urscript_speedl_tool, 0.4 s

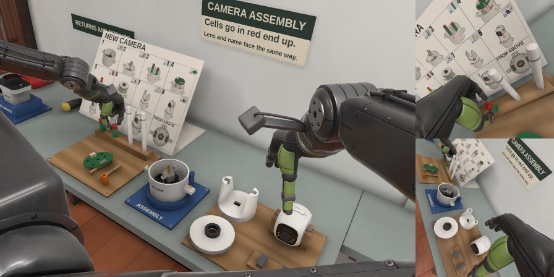R 150 369 433, 0 100 -1, -4 1 100, 96, tips 15 -12 123, 21 106 124, 4 106 125, -13 107 122, -28 104 102. L -246 543 865, 0 100 0, -46 0 -89, 15, tips 15 -26 124, 15 -68 125, 7 -43 74, -10 -40 66, -22 -39 59. Base. Camera 608, 4 55 83, 100 -7 0

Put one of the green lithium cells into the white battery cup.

speedl(in_tool([0.000, 0.000, 0.000, 0.00, 0.00, 0.00]), a=5) # right
rq_move(0) # right
set_thumb([0.000, 0.000, 0.000]) # right
set_index([0.000, 0.000, 0.000]) # right
set_middle([0.000, 0.000, 0.000]) # right
set_ring([0.000, 0.000, 0.000]) # right
set_little([0.000, 0.000, 0.000]) # right
speedl(in_tool([0.000, 0.000, -0.001, 0.01, -0.01, 0.00]), a=5) # left
rq_move(234) # left
set_thumb([0.001, -0.007, 0.001]) # left
set_index([0.001, 0.014, 0.000]) # left
set_middle([0.000, 0.000, 0.000]) # left
set_ring([0.000, 0.000, 0.002]) # left
set_little([0.000, 0.000, 0.000]) # left
set_base([0.000, 0.000, 0.000])
